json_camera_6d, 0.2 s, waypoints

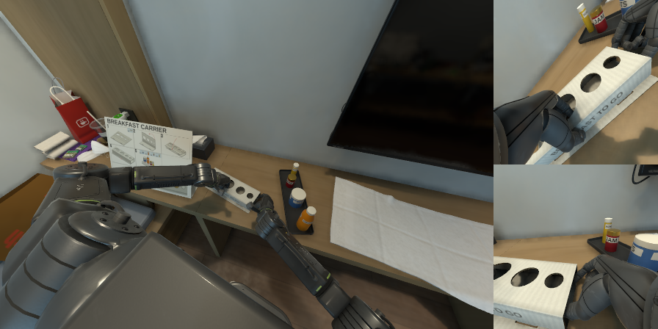R 39 160 717, -50 17 85, 66 -56 50, 26, tips 13 12 105, 14 66 106, 5 37 62, -8 34 55, -18 33 50. L -102 123 742, -8 75 66, -56 52 -65, 1, tips 11 -27 103, 14 -45 101, 6 -38 52, -9 -36 47, -18 -35 43. Base. Camera 655, 0 -67 -74
{"right": {"position": [0.039, 0.160, 0.717], "rotation": [-0.557, -0.813, -0.169, 0.660, -0.557, 0.504], "gripper": 0.026, "thumb": [0.013, 0.012, 0.105], "index": [0.014, 0.066, 0.106], "middle": [0.005, 0.037, 0.062], "ring": [-0.008, 0.034, 0.055], "little": [-0.018, 0.033, 0.050]}, "left": {"position": [-0.102, 0.123, 0.742], "rotation": [0.828, 0.417, -0.376, -0.556, 0.519, -0.649], "gripper": 0.001, "thumb": [0.011, -0.027, 0.103], "index": [0.014, -0.045, 0.101], "middle": [0.006, -0.038, 0.052], "ring": [-0.009, -0.036, 0.047], "little": [-0.018, -0.035, 0.043]}, "base": [0.000, 0.000, 0.000]}

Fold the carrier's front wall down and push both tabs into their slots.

{"right": {"position": [0.055, 0.152, 0.693], "rotation": [-0.556, -0.814, -0.168, 0.660, -0.556, 0.505], "gripper": 0.031, "thumb": [0.011, 0.009, 0.105], "index": [0.013, 0.068, 0.105], "middle": [0.005, 0.037, 0.062], "ring": [-0.009, 0.034, 0.055], "little": [-0.018, 0.033, 0.050]}, "left": {"position": [-0.102, 0.123, 0.744], "rotation": [0.828, 0.417, -0.374, -0.555, 0.519, -0.650], "gripper": 0.015, "thumb": [0.012, -0.017, 0.103], "index": [0.013, -0.058, 0.104], "middle": [0.006, -0.037, 0.056], "ring": [-0.009, -0.035, 0.050], "little": [-0.018, -0.034, 0.045]}, "base": [0.000, 0.000, 0.001]}
